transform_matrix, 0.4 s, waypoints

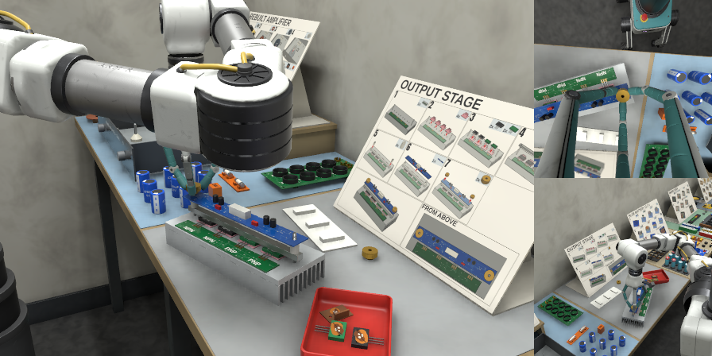R 361 -208 884, 0 0 -100, 59 80 0, 21, tips 0 -17 199, 14 9 199, -15 8 200. Base. Camera -59 -1003 1246, 55 75 -36, 80 -59 0
matrix: -0.804 0.595 0.000 0.361 0.595 0.804 -0.002 -0.208 -0.001 -0.001 -1.000 0.884; gripper: 0.021; thumb: 0.000 -0.017 0.199; index: 0.014 0.009 0.199; middle: -0.015 0.008 0.200
base: 0.000 0.000 0.000

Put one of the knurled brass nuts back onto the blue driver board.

matrix: -0.803 0.595 0.001 0.361 0.595 0.803 -0.002 -0.208 -0.002 -0.001 -1.000 0.881; gripper: 0.007; thumb: 0.000 -0.007 0.196; index: 0.002 0.000 0.194; middle: 0.000 -0.001 0.194
